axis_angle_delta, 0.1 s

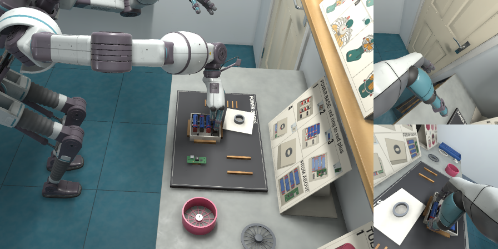R 786 -410 65, 7 0 -100, -16 -99 -1, 45, tips 21 14 153, 21 101 155, 8 56 78. L 796 83 250, 55 -70 -46, -59 -72 37, 119, tips 21 14 152, 30 -130 154, 6 -130 154. Base. Camera 521 -1450 1131, 10 69 -72, 99 -10 4

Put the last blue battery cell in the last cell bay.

right position: 0.0 0.0 1.0; rotation: -0.79 0.62 -0.01 0.4; gripper: 4.6; thumb: 0.0 -0.1 0.0; index: 0.0 0.1 0.0; middle: 0.0 -0.1 0.5
base: 0.0 0.0 0.0
